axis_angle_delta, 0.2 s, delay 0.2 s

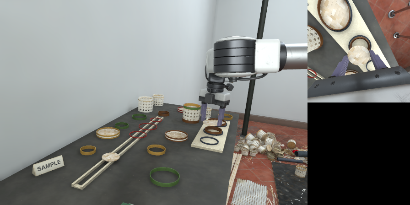R 671 -169 61, 0 1 -100, -96 26 0, 64. Base. Camera 459 748 357, 45 -86 -25, -88 -47 5

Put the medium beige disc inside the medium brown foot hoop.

position: -0.8 -1.1 -0.6; rotation: -0.85 0.52 -0.02 0.2; gripper: 6.1
